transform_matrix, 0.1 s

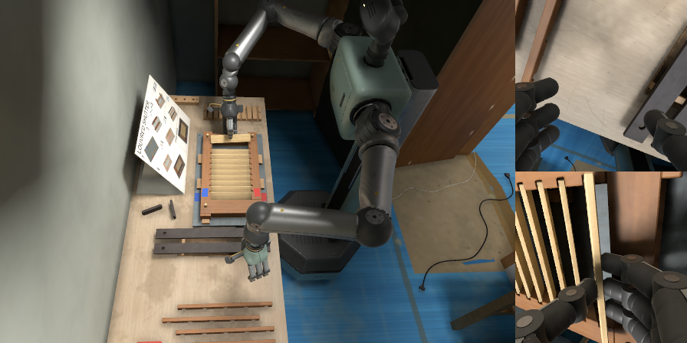R 507 -111 75, -5 46 -88, 0 -89 -46, 0, tips 0 -10 144, 23 7 147, 0 7 146, -23 7 147. L 454 505 136, 0 -1 -100, 36 -93 1, 72, tips 0 46 145, 23 -44 147, 0 -44 146, -23 -44 147. Base. Camera 565 969 1289, -11 -58 -81, -99 7 9
right matrix: 0.999 0.002 -0.046 0.507 0.023 -0.886 0.464 -0.111 -0.040 -0.464 -0.885 0.075; gripper: 0.000; thumb: 0.000 -0.010 0.144; index: 0.023 0.007 0.147; middle: 0.000 0.007 0.146; ring: -0.023 0.007 0.147
left matrix: 0.931 0.364 -0.003 0.454 0.364 -0.931 -0.007 0.505 -0.006 0.005 -1.000 0.136; gripper: 0.072; thumb: 0.000 0.046 0.145; index: 0.023 -0.044 0.147; middle: 0.000 -0.044 0.146; ring: -0.023 -0.044 0.147
base: 0.000 0.000 0.000

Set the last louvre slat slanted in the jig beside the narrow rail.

right matrix: 0.999 0.002 -0.045 0.509 0.022 -0.886 0.463 -0.108 -0.039 -0.464 -0.885 0.072; gripper: 0.001; thumb: 0.000 0.016 0.129; index: 0.023 -0.009 0.140; middle: 0.000 -0.006 0.140; ring: -0.023 -0.007 0.139
left matrix: 0.931 0.364 -0.004 0.454 0.364 -0.931 -0.007 0.505 -0.006 0.005 -1.000 0.136; thumb: 0.000 0.047 0.145; index: 0.023 -0.045 0.147; middle: 0.000 -0.044 0.147; ring: -0.023 -0.045 0.147
